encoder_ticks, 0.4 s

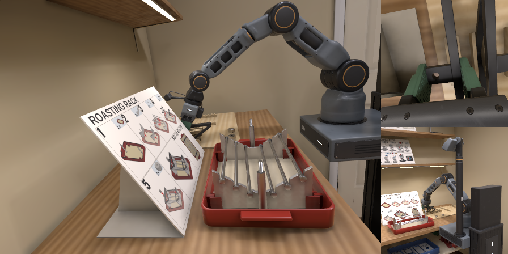R joints -9 39 85 -6 32 13, 653 80 87, 40 0 -92, 0 -100 0, 46. Torso joints 519. Base. Camera 486 909 332, 17 -95 -28, -98 -13 -14
1948,2497,3020,1975,2409,2200,46,519,0,0,2048

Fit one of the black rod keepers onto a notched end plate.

1923,2377,3103,1963,2448,2230,36,519,0,0,2048
